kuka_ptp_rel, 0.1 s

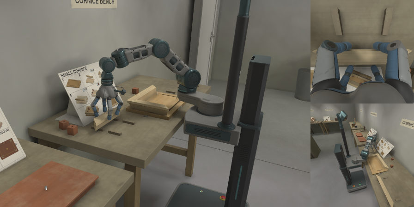R joints 17 -64 42 70 0 67 3, 543 310 67, 0 0 -100, 71 70 0, 87, tips 0 -53 157, 53 0 157, 0 53 157, -53 0 157. Torso joints 574. Base. Camera -207 1495 642, 35 -87 -34, -92 -39 5

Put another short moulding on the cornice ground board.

PTP_REL {A1 -0.10, A2 0.14, A3 0.26, A4 -0.08, A5 -0.01, A6 -0.16, A7 -0.02}
GRIP(66.2)
SET_thumb({thumb_x 0.0, thumb_y 2.3, thumb_z 0.4})
SET_index({index_x -0.3, index_y 0.0, index_z 0.9})
SET_middle({middle_x 0.0, middle_y -0.3, middle_z 0.9})
SET_ring({ring_x 0.3, ring_y 0.0, ring_z 0.9})
